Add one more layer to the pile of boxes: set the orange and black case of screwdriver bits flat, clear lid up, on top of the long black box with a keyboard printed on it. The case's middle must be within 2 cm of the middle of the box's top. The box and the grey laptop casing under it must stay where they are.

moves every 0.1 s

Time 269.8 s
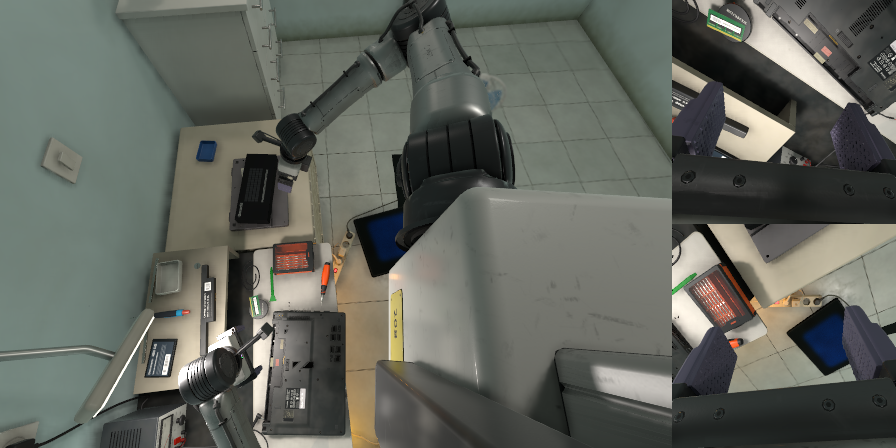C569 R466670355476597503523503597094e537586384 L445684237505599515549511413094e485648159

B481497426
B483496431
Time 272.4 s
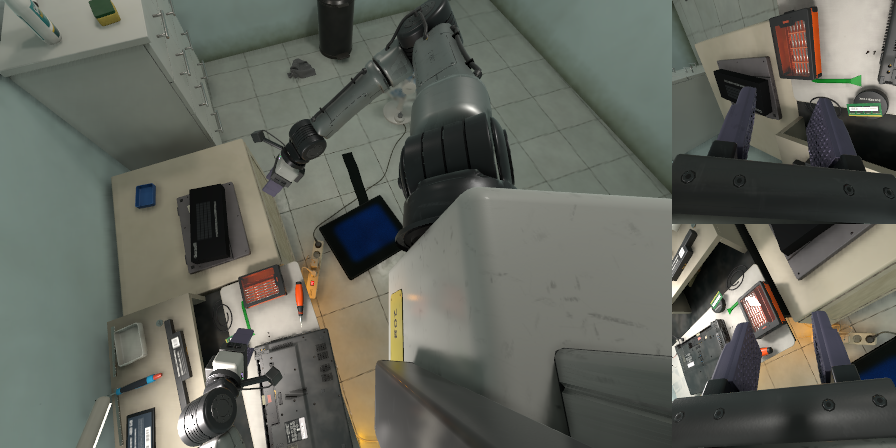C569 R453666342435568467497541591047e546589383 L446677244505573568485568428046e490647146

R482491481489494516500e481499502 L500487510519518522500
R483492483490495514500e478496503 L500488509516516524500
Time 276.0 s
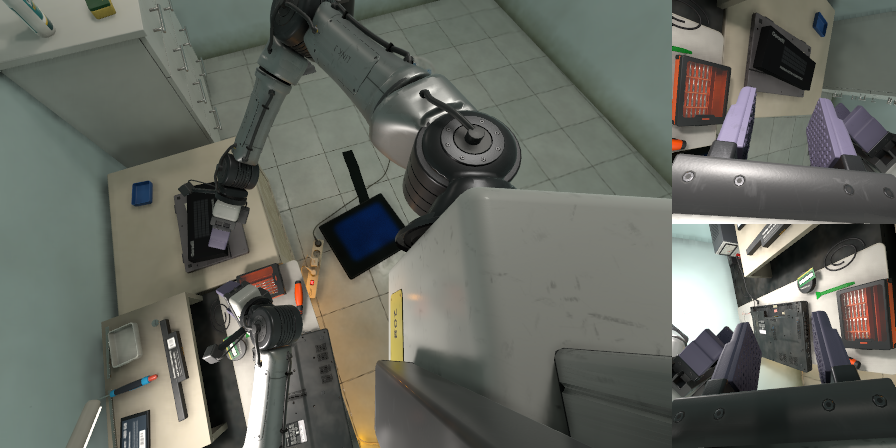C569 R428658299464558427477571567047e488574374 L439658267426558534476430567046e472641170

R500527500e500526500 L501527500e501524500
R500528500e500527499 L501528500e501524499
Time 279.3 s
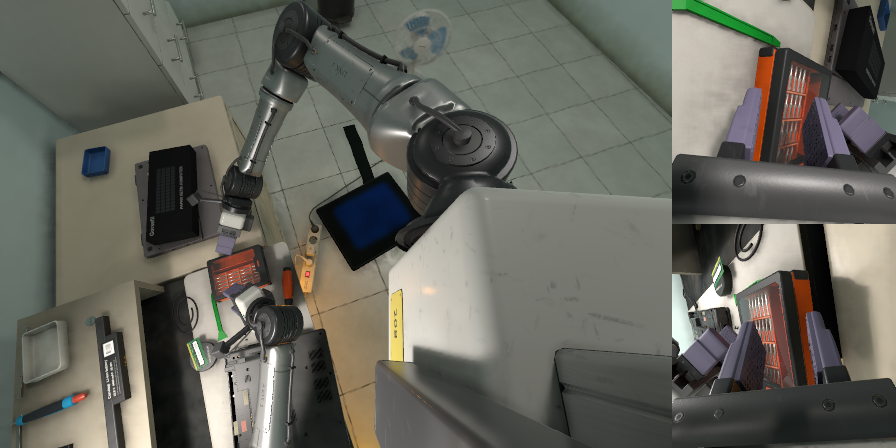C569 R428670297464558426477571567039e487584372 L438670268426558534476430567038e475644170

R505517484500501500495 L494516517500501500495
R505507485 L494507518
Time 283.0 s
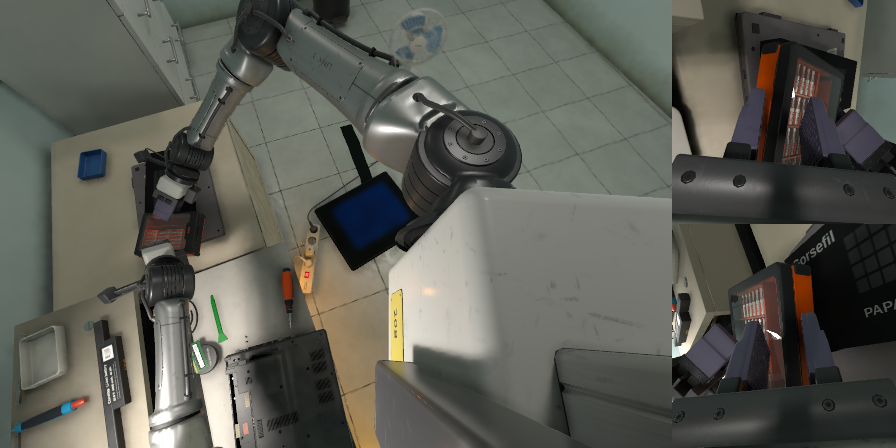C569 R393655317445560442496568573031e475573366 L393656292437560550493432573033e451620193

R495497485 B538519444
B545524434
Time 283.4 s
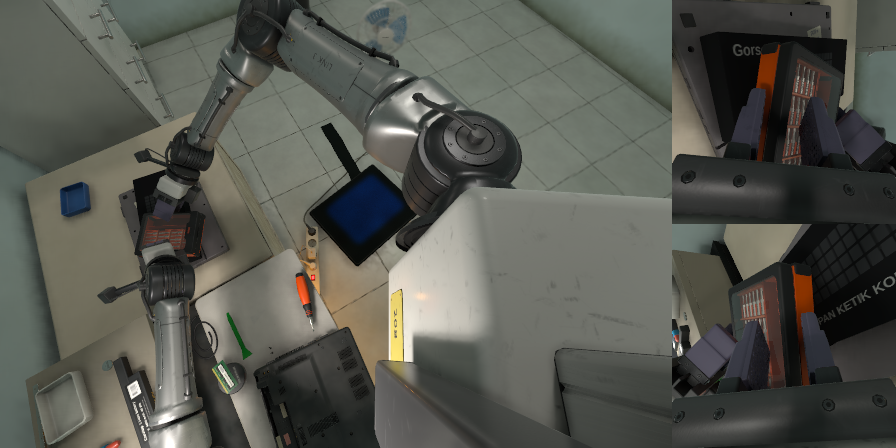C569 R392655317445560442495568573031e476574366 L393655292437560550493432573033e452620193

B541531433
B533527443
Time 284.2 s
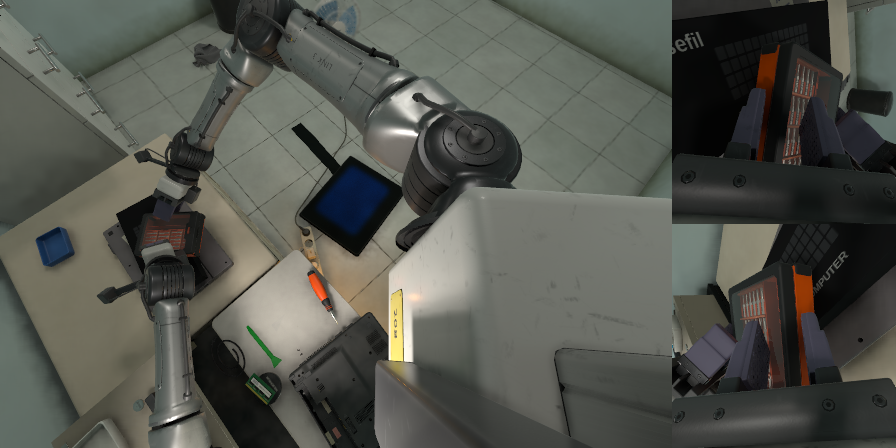C569 R393655317445560442496568573031e475574365 L393655292437560550493432573033e451620193

hold
hold
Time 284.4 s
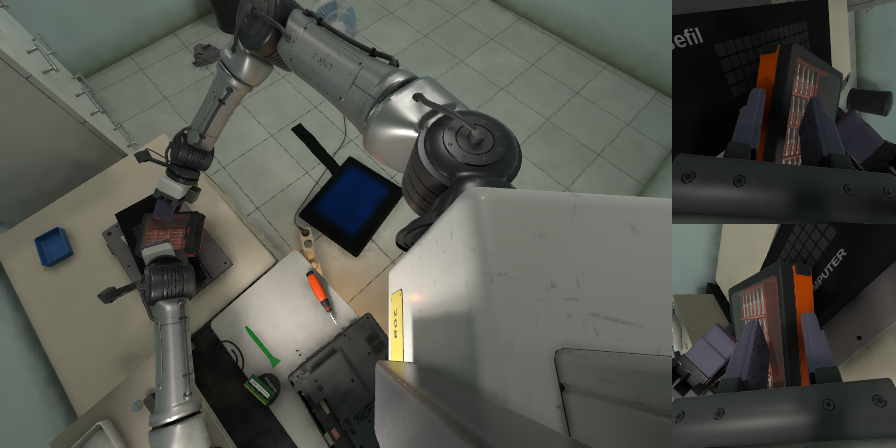C569 R393655317445560442496568573031e476574366 L393655292437560550493432573033e451620193

hold
hold
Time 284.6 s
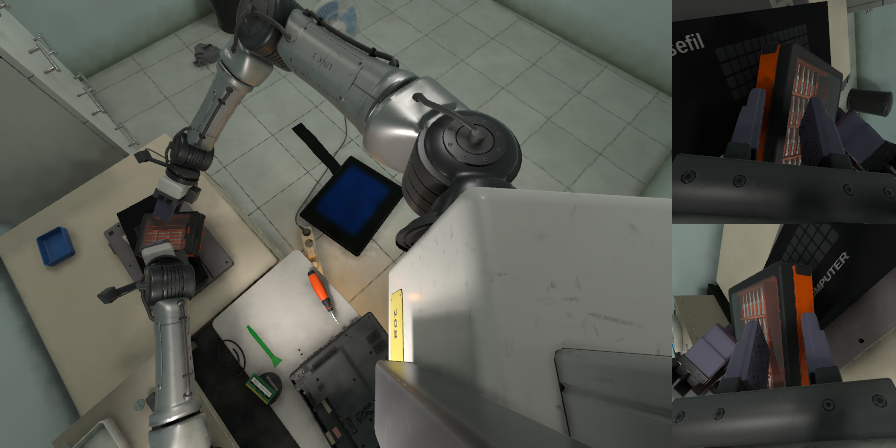C569 R392655316445560442496568573031e476574366 L393655292437560549493433574033e452620193

hold
R493498485 L496495512504501501500
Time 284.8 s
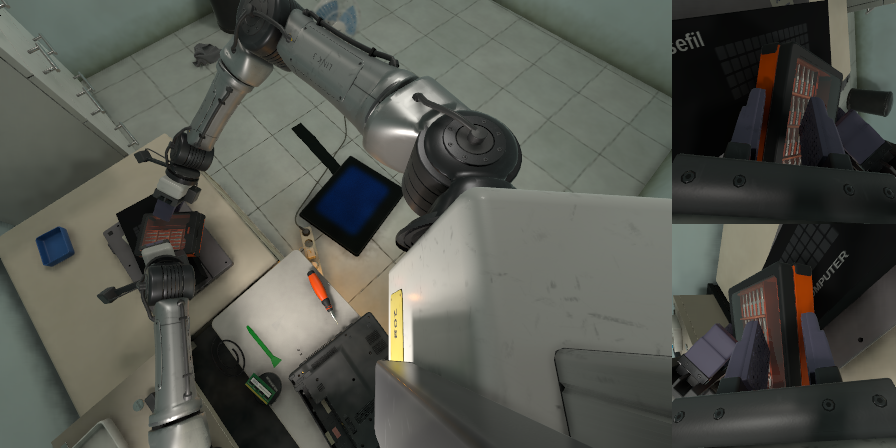C569 R392655317445560442496568573031e476574366 L393655292437560550493433573033e451620193

R483498484496498500500 L487496511
R471500483495498501500 L475497510504501502500
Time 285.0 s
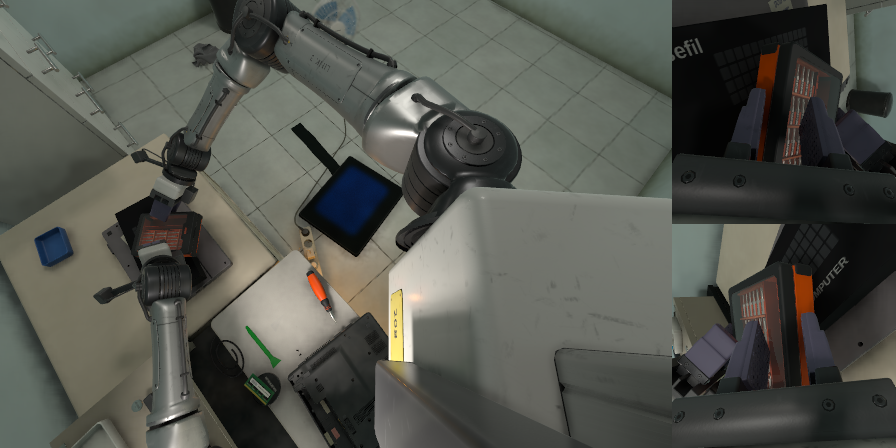C569 R390655316445560441495568573031e473574364 L390655292437560549494432573033e451619194

R465502482495498503500 L469499509503501503500
R469507482495498503500 L473504510503501503500
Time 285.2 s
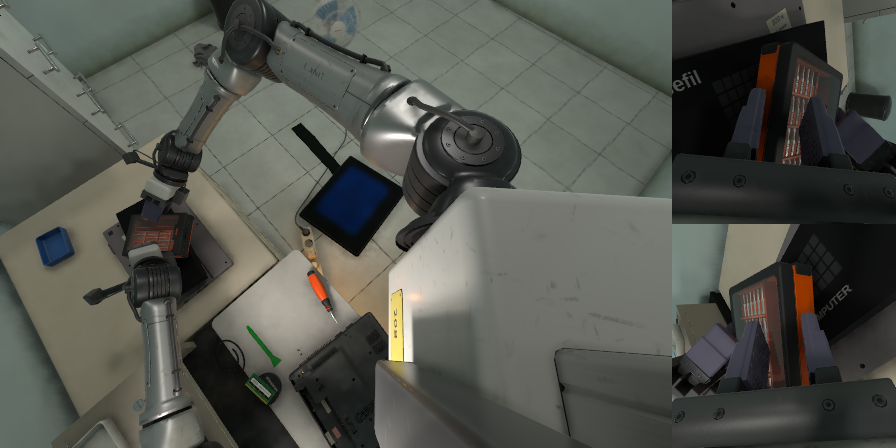C569 R383656316444558441494568573031e470577360 L383656291436559549495433574033e450616197

R477511483495498503506 L482508510503501503500
R488513485 L493510512503501502500
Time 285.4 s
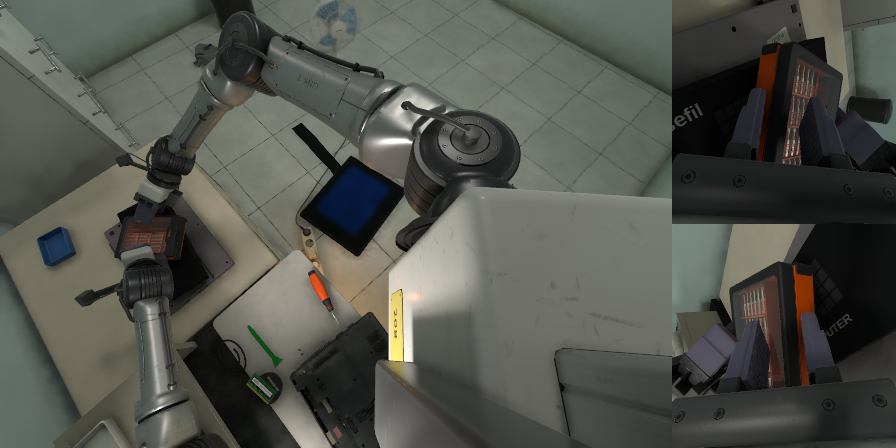C569 R378658315443556440492569572031e467581356 L378658291434558549496433574033e451615200

R495512485 L499509512
R498509486496498500500 L503506513503501501500
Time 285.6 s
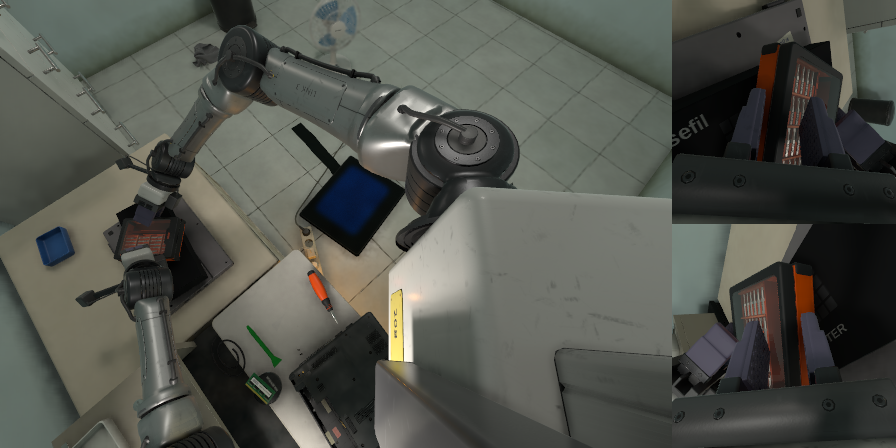C569 R377661315443556440492569572031e466584354 L377661291434557548496433574033e451616202

R498506486 L503503513
hold
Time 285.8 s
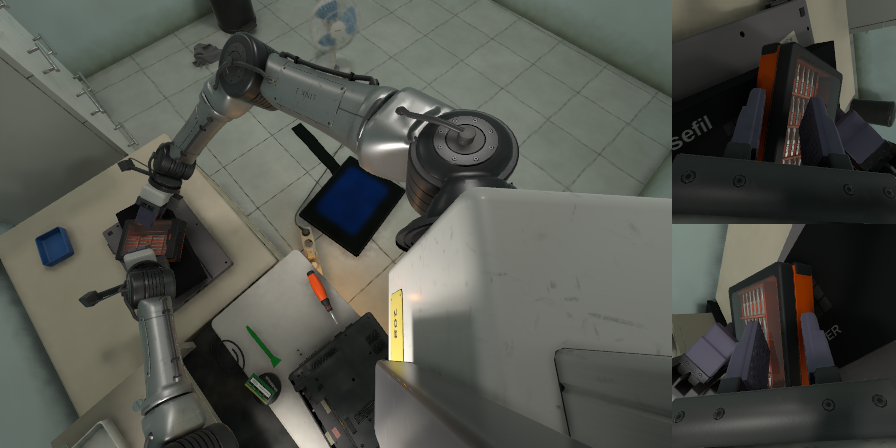C569 R377662315443555439491569572031e466586354 L377662291433557548496433574033e451616202

hold
L503498513504502500506
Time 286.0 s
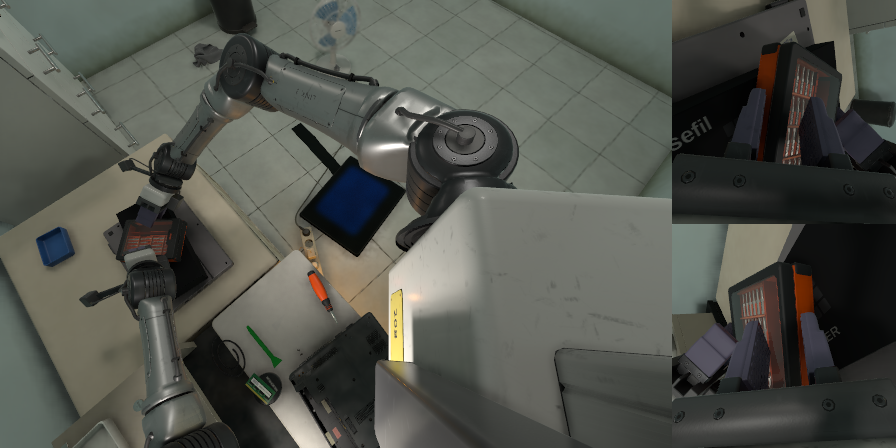C569 R376663315443555439491569571031e466586354 L377663291433557548496433575033e452616202

hold
hold
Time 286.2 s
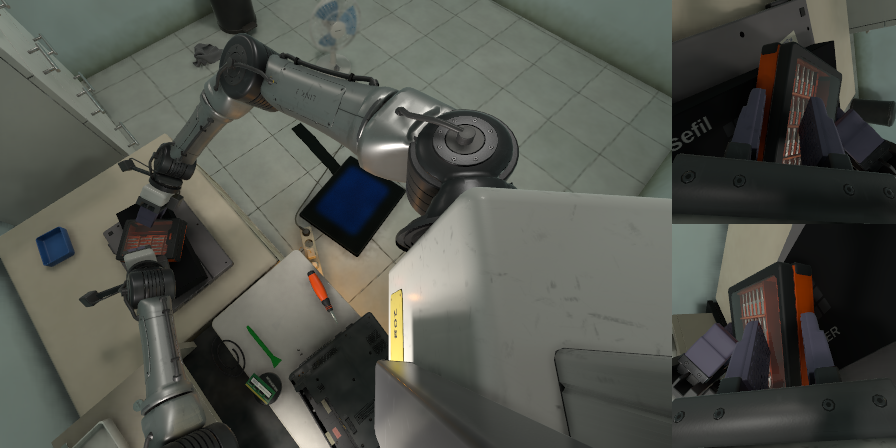C569 R376663315443555439491569571031e466586354 L377662291434557548497433574032e451616202

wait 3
R499499491497499500510 L504498508504501500510
R498499496497499500508 L504497504504501500506
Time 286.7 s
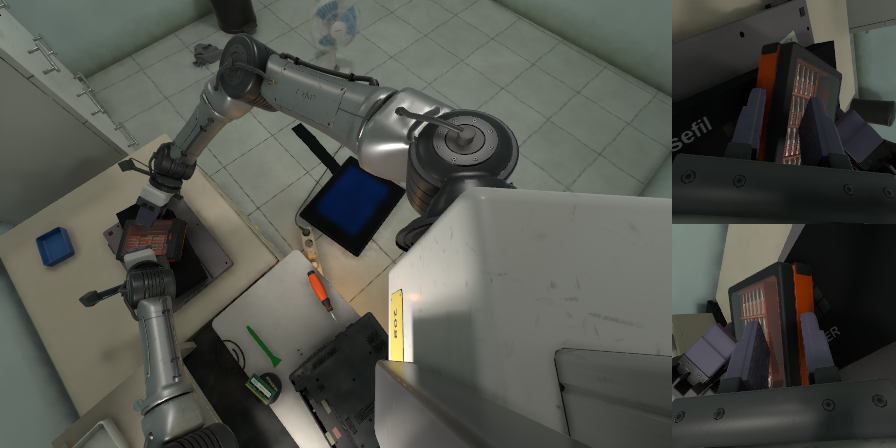C569 R376662315443555439491570571030e466586354 L377662291434557548497433574032e452616202

R498498502497499500500 L504496500
R499496506497499500520 L503495496502501500518
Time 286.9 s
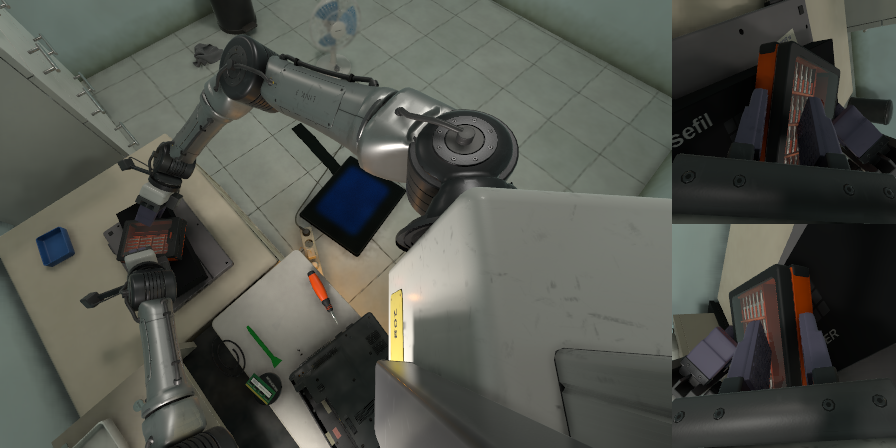C569 R376662316444554438490570570028e466586353 L378662290434556550497432573029e451617200

R498492515 L501491489
R498485524499500500540 L501486483501500500540
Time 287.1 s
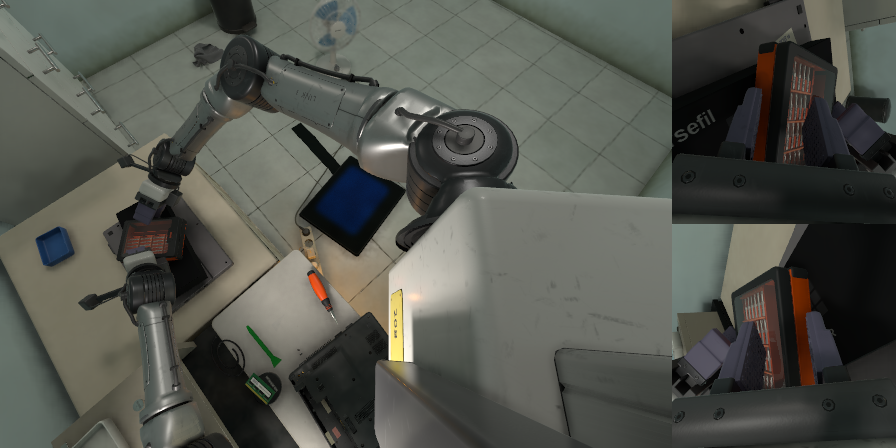C569 R376661318444553437490572569039e466586354 L379660289434556550497431573039e451617197

R504476527500500500540e506478513 L507476481501500500540
R511468526500500500540e514471521 L515468482500500500540
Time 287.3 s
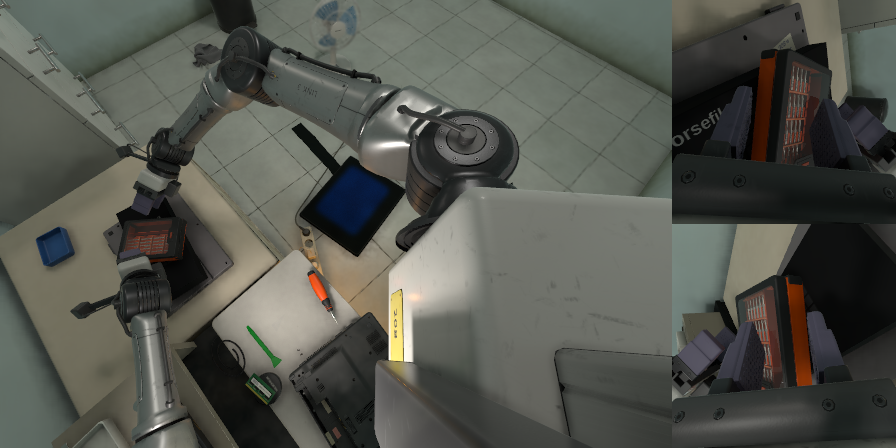C569 R376657324444553437490572569045e467582356 L380656285434556551497431572057e449617191

R520462524500500500540e524469529 L523462485500500500537
R526461522500500500540e533470532 L528461489
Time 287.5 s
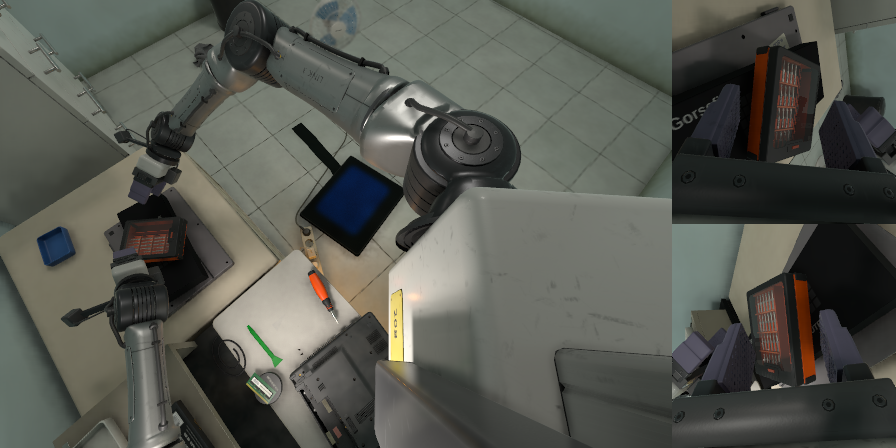C569 R380649329444553437490572569063e472576362 L384648281434556550497431572075e448617184

R528464518e533474529 L530464492
R525469514e532480524 L527469494
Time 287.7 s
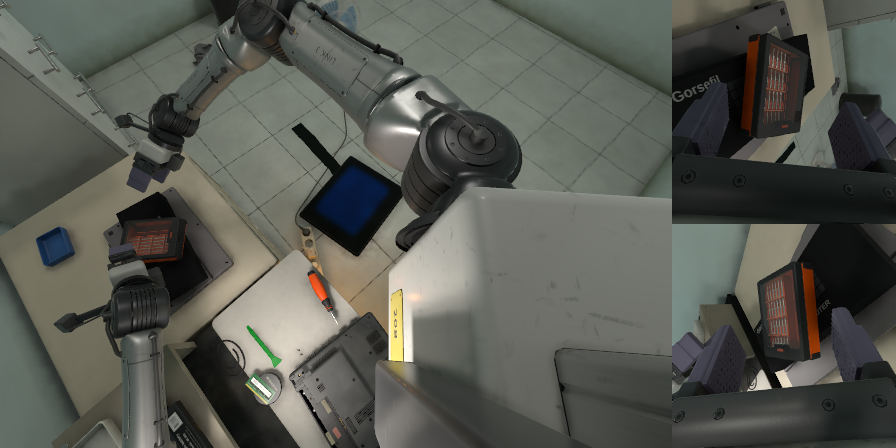C569 R385641333443553437490571569081e479570368 L390641279434556551497431572093e447616179

R520478508e524487517 L521477496
R513484505e520494512 L514484497
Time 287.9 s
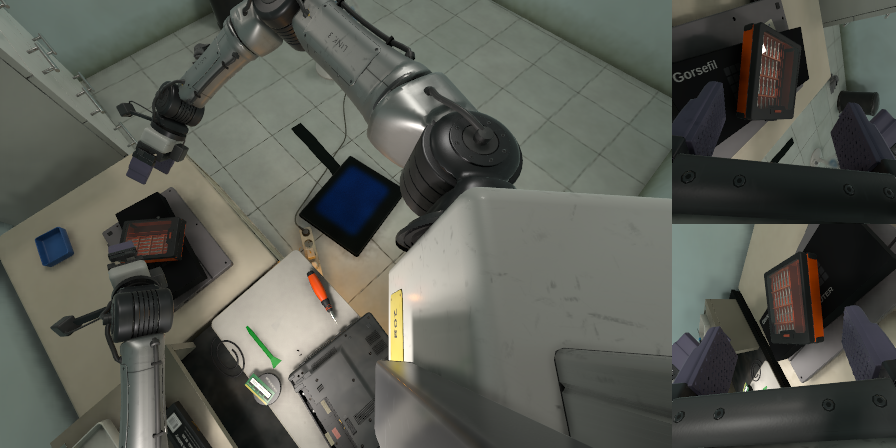C569 R390636335443553437490571569094e484567372 L395636278434556551497431572094e446615176

R507493502 L507492499
hold
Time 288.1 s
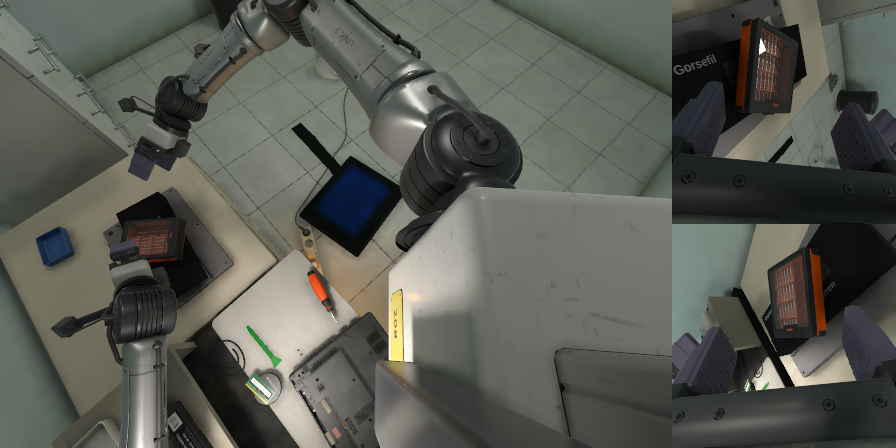C569 R392634335444553437490571569094e487567374 L397634278434556551497431572094e446615176

R500500500 L500500500
hold
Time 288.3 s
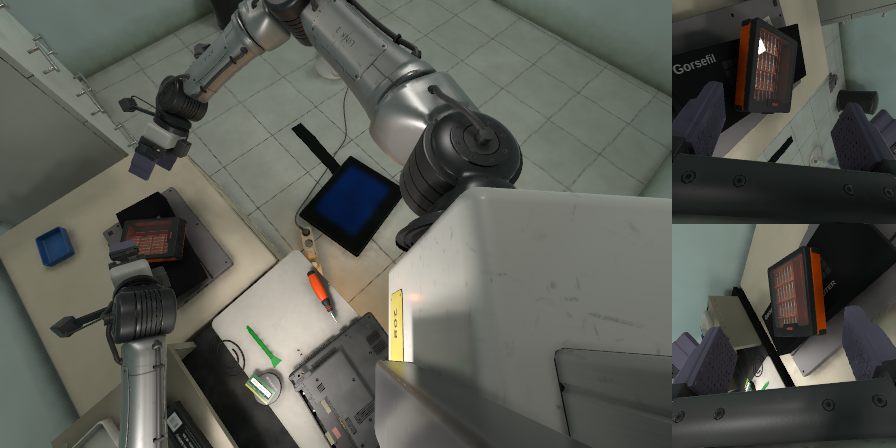C569 R392634335444553437490571569094e487567374 L397633278434556551497431572094e446615176

hold
R500500500
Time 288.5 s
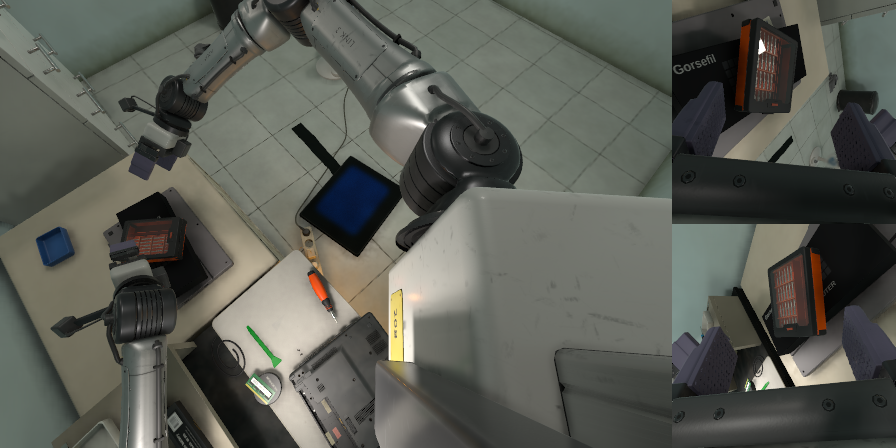C569 R392634335444553437490572569094e487567374 L397634278434556551497431572094e446615176

hold
hold
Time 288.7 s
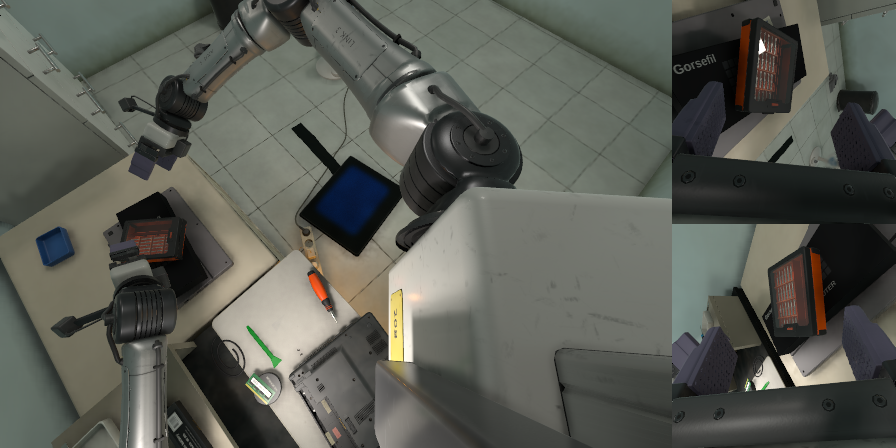C569 R392634335444553437490572569094e487567374 L397634278434556551497431572094e446615176

hold
hold
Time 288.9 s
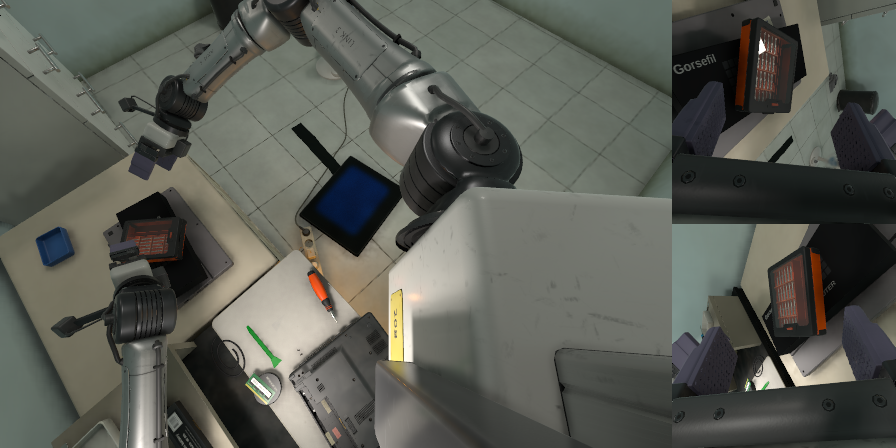C569 R392634335444553437490572569094e487567374 L397634278434556551497431572094e446615176

hold
hold
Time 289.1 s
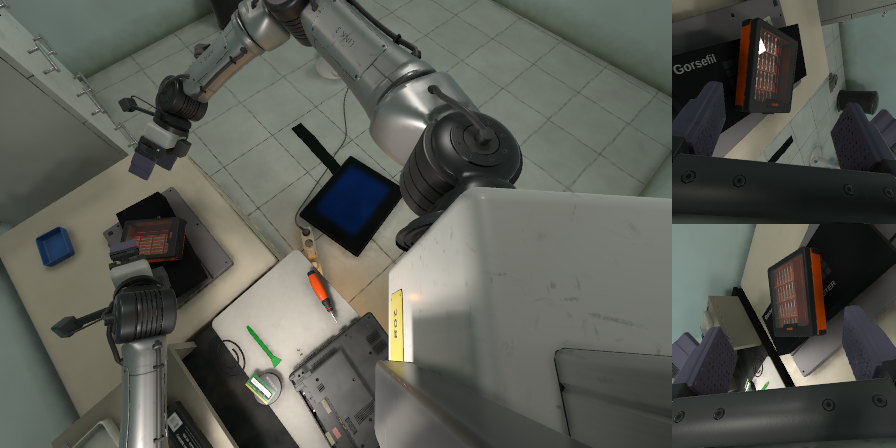C569 R392634335444553437490572569094e487567374 L397634278434556551497431572094e446615176

done
